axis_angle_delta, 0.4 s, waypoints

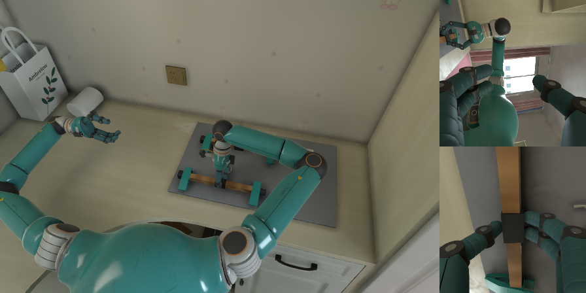R 454 -165 40, -14 3 -99, 97 -18 -14, 25, tips 0 -21 146, 12 21 147, -12 21 147. L 508 216 241, -20 -96 19, -4 20 98, 49, tips 0 34 145, 12 -33 146, -12 -33 147. Base. Camera -222 -209 987, 67 5 -74, 6 -100 -1

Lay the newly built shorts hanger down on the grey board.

right position: 0.0 0.0 6.1; gripper: 5.0; thumb: 0.0 -1.4 0.0; index: 0.0 1.2 0.0; middle: 0.0 1.2 0.0
left position: 0.0 0.0 0.0; gripper: 5.0; thumb: 0.0 0.0 0.0; index: 0.0 0.0 0.0; middle: 0.0 -0.1 0.0
base: 0.0 0.0 0.0
